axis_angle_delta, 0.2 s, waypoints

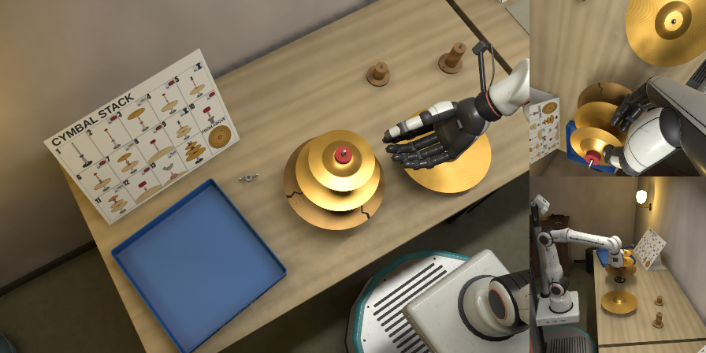R 505 74 279, 34 92 -20, -3 -20 -98, 36, tips 21 38 176, 30 95 178, 6 96 178, -18 96 173, -39 99 155. Camera 253 585 1335, 29 -20 -94, -55 -83 0

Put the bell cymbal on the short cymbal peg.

position: 0.5 1.4 -1.0; rotation: -0.82 0.57 0.01 0.5; gripper: 3.6; thumb: 0.0 -0.1 0.0; index: 0.0 -0.1 0.0; little: 0.0 0.0 0.0
